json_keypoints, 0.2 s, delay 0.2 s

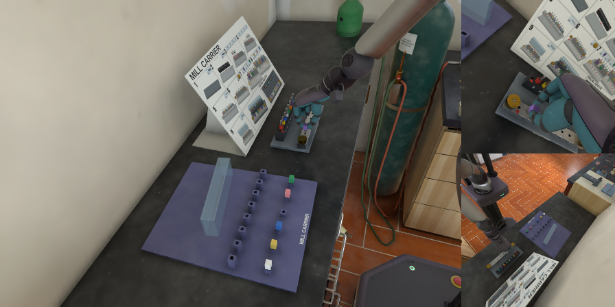R 514 -152 65, 2 0 -100, 100 1 2, 1, tips 15 35 124, 16 57 125, 7 45 63, -10 42 56, -22 41 51. Base. Camera 339 593 673, 38 -63 -68, -90 -41 -13
{"arm": {"points": [511.2, -151.9, 185.2, 503.3, -152.6, 65.0, 524.2, -152.3, 65.4], "thumb": [15.0, 35.1, 123.6], "index": [16.0, 56.5, 125.2], "middle": [6.6, 45.5, 62.6], "ring": [-10.1, 42.4, 56.0], "little": [-21.6, 41.3, 50.9]}, "base": [0.0, 0.0, 0.000]}

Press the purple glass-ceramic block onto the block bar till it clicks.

{"arm": {"points": [511.3, -152.2, 179.9, 503.8, -152.8, 59.7, 523.8, -152.6, 60.1], "thumb": [16.9, 49.6, 118.5], "index": [19.1, 42.4, 119.8], "middle": [6.6, 44.6, 63.2], "ring": [-10.6, 42.0, 56.4], "little": [-21.2, 41.3, 50.9]}, "base": [-0.1, 0.0, 0.000]}
